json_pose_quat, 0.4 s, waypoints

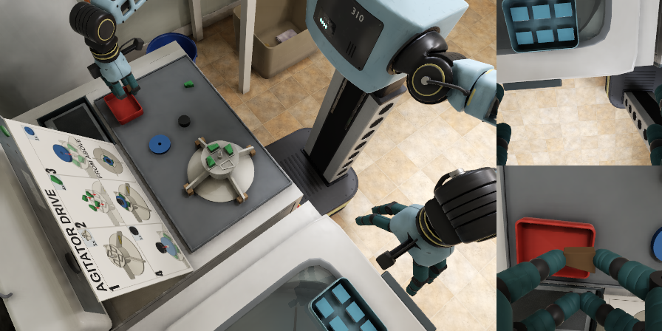R 607 -220 119, 0 1 -100, -20 98 1, 18, tips 19 -17 130, 19 18 131, -19 6 126, -19 -6 126. L 350 450 300, 0 0 -100, 0 -100 0, 112, tips 19 66 131, 19 -66 131, -19 -66 131, -19 66 131. Base. Camera 648 421 882, -25 -35 -90, -86 51 4
{"right": {"position": [0.607, -0.220, 0.119], "rotation": [0.000, 0.103, -0.995, -0.004], "gripper": 0.018, "thumb": [0.019, -0.017, 0.130], "index": [0.019, 0.018, 0.131], "middle": [-0.019, 0.006, 0.126], "ring": [-0.019, -0.006, 0.126]}, "left": {"position": [0.350, 0.450, 0.300], "rotation": [0.001, 1.000, 0.000, -0.001], "gripper": 0.112, "thumb": [0.019, 0.066, 0.131], "index": [0.019, -0.066, 0.131], "middle": [-0.019, -0.066, 0.131], "ring": [-0.019, 0.066, 0.131]}, "base": [0.000, 0.000, 0.000]}

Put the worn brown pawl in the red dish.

{"right": {"position": [0.619, -0.249, 0.089], "rotation": [-0.001, 0.042, -0.999, 0.001], "gripper": 0.004, "thumb": [0.019, -0.005, 0.126], "index": [0.019, -0.001, 0.123], "middle": [-0.019, 0.001, 0.124], "ring": [-0.019, 0.000, 0.123]}, "left": {"position": [0.350, 0.451, 0.300], "rotation": [0.000, 1.000, 0.000, -0.001]}}
